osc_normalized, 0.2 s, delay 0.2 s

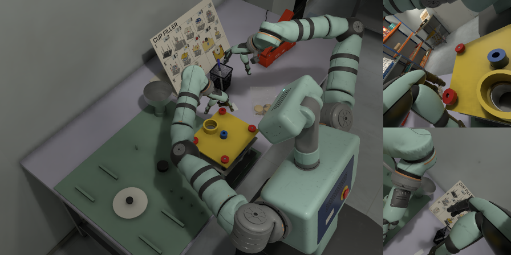R 475 -240 1096, 0 0 -100, 100 0 0, 81, tips 13 -10 103, 18 89 104, 3 90 105. L 478 -146 941, 0 0 -100, 71 71 0, 60, tips 12 10 103, 13 -89 104, 6 -37 62. Base. Camera -29 643 1993, 40 -49 -78, -78 -62 -1

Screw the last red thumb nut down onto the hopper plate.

[0.000, 0.000, 0.000, 0.000, 0.000, 0.000, -1.00, 0.000, 0.000, 0.000, 0.000, 0.000, 0.000, 0.000, 0.000, 0.000, 0.010, 0.017, 0.001, 0.000, 0.000, 0.000, -0.50, 0.000, 0.000, 0.000, 0.000, 0.000, 0.000, 0.000, 0.000, 0.000, 0.000, 0.000, 0.000]
